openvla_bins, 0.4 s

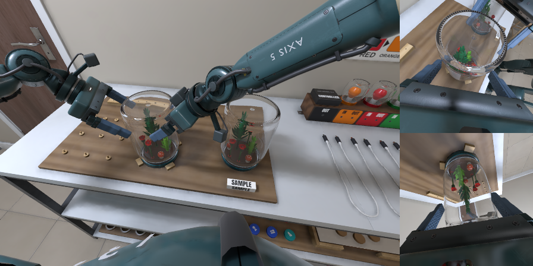R -81 -28 456, -62 28 73, -45 63 -63, 110. L -195 -41 467, 69 42 59, 17 70 -69, 110. Base. Head 10 45. Camera 1295, 0 -71 -70

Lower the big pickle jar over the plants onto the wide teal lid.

140 124 119 127 127 128 255 115 123 124 128 127 129 255 128 128 128 128 128
